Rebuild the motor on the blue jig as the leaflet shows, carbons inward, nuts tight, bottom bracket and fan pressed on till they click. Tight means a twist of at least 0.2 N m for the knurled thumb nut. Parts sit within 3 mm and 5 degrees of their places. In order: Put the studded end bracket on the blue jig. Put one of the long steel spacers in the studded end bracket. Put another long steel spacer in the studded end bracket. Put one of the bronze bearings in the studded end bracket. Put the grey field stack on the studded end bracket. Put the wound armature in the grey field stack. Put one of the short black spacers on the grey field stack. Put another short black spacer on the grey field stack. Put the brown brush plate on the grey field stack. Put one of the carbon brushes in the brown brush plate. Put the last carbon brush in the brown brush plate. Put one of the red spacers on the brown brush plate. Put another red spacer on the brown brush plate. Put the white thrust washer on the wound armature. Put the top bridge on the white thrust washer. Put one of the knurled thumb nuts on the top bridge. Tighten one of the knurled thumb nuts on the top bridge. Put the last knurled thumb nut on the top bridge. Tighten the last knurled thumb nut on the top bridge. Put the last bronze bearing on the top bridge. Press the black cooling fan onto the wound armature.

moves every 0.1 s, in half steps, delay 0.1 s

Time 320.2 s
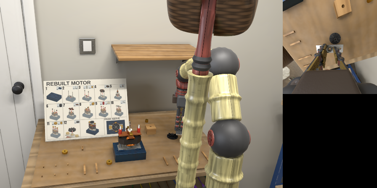C523 R557659545501600501520499598024e569552446

R401428452499560502500
R401428452499560502500
R400426450499560502500
R399428448499560502500
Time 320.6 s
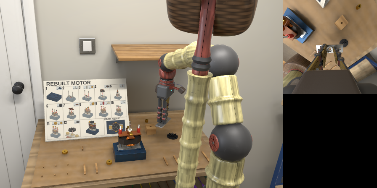C523 R538646537501600501556499583024e566549439

R399430448499560502500
R401436446498560503500
R403446446498556503500
R411458449499552502500
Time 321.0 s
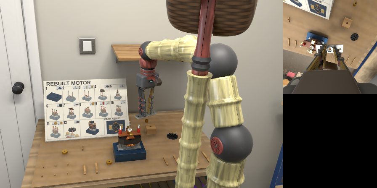C523 R516632526501600500586499551024e562547433

R433472460499540502500
R455482474500526503500
R480490487499514502500
hold
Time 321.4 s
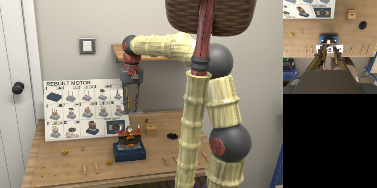C523 R500626518501600500597499524024e559547432

hold
hold
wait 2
R506496499
hold
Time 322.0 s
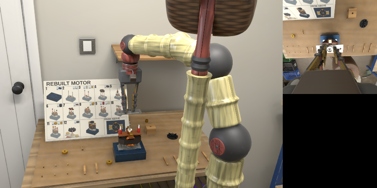C523 R499625517500600500598500521024e559547432

R506498499
hold
hold
hold
